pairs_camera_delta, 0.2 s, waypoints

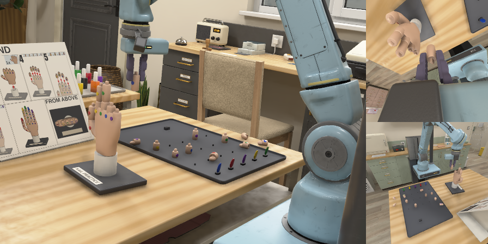R -117 -108 1145, -10 96 27, 90 -3 43, 17. Base. Camera 466, 10 -96 -27

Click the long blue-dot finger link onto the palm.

position x=-47 y=+6 z=-37 rotation rx=-0.8 ry=+7.7 rz=+2.2 grip=-17 | base forward=+0 left=+0 turn_left=+0.0
